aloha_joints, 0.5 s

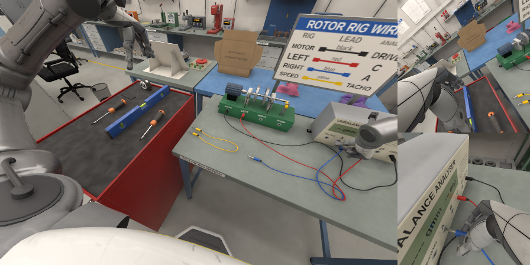R joints 61 78 -73 79 -113 63 -40, 679 -528 43, 52 23 -82, -19 -91 -38, 1, tips 18 38 123, 19 62 123, 7 48 68, -11 46 60. L joints 58 79 -17 124 80 -99 52, 569 361 389, 0 0 -100, -100 0 0, 104, tips 9 10 133, 25 -112 135, 6 -113 135, -11 -113 131. Torso joints 728. Base. Camera 132 21 566, 65 19 -74, 28 -96 0
[1.005, 1.386, -0.300, 2.158, 1.405, -1.720, 0.914, 1.00, 0.009, 0.010, 0.133, 0.025, -0.112, 0.135, 0.006, -0.113, 0.135, -0.011, -0.113, 0.131, 1.056, 1.353, -1.279, 1.376, -1.976, 1.100, -0.703, 0.01, 0.018, 0.038, 0.123, 0.019, 0.062, 0.123, 0.007, 0.048, 0.068, -0.011, 0.046, 0.060, 0.728, 0.000, 0.000, 0.000]

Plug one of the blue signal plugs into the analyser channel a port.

[1.005, 1.386, -0.300, 2.158, 1.405, -1.720, 0.915, 1.00, 0.009, 0.010, 0.133, 0.025, -0.112, 0.135, 0.006, -0.113, 0.135, -0.011, -0.113, 0.131, 1.060, 1.345, -1.278, 1.361, -1.975, 1.101, -0.710, 0.00, 0.018, 0.048, 0.119, 0.021, 0.052, 0.118, 0.007, 0.048, 0.068, -0.011, 0.046, 0.060, 0.728, 0.000, 0.000, 0.000]
